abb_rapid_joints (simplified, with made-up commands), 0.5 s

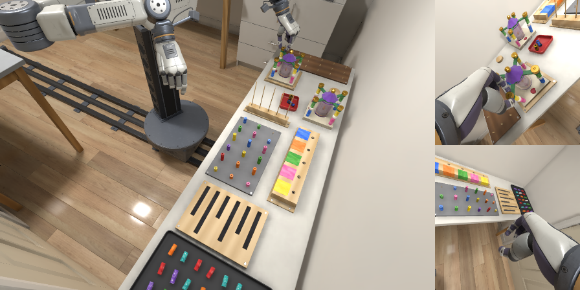R joints 98 54 -93 130 -121 90 -89, 485 -193 1010, 0 1 -100, 97 -26 0, 17, tips 15 24 125, 15 69 126, 6 43 74, -10 40 66, -22 39 60. L joints 101 93 -114 132 49 -60 61, 429 384 917, 0 1 -100, -99 -17 0, 7, tips 15 -32 124, 16 -62 125, 6 -45 63, -10 -41 57, -22 -42 51. Torso joints 674. Base. Camera 1014 -471 1517, -44 38 -81, 61 79 4
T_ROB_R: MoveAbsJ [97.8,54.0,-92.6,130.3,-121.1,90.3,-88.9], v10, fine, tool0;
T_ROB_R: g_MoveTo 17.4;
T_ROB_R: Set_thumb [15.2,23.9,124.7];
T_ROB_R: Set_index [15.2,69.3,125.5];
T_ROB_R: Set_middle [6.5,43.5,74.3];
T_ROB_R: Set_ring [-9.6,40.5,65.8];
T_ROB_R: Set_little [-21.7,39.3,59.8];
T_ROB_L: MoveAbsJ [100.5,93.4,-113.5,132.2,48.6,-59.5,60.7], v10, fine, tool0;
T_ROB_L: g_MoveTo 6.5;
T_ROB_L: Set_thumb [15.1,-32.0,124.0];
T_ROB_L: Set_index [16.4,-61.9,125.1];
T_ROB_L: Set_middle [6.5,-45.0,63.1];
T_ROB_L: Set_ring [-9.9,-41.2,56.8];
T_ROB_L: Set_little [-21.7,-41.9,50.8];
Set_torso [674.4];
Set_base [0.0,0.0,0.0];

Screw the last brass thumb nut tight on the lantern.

T_ROB_R: g_MoveTo 17.7;
T_ROB_R: Set_thumb [15.3,24.0,124.8];
T_ROB_R: Set_index [15.1,68.9,125.5];
T_ROB_R: Set_middle [6.3,43.2,73.9];
T_ROB_R: Set_ring [-9.6,40.6,65.8];
T_ROB_R: Set_little [-21.5,39.1,59.1];
T_ROB_L: MoveAbsJ [97.1,95.7,-108.2,119.1,92.5,-44.5,-14.5], v150, fine, tool0;
T_ROB_L: g_MoveTo 0.0;
T_ROB_L: Set_thumb [17.1,-48.2,118.9];
T_ROB_L: Set_index [18.3,-47.3,120.1];
T_ROB_L: Set_middle [6.5,-45.1,62.6];
T_ROB_L: Set_ring [-10.1,-43.3,55.7];
T_ROB_L: Set_little [-21.4,-41.7,51.1];
Set_base [0.0,0.1,0.0];
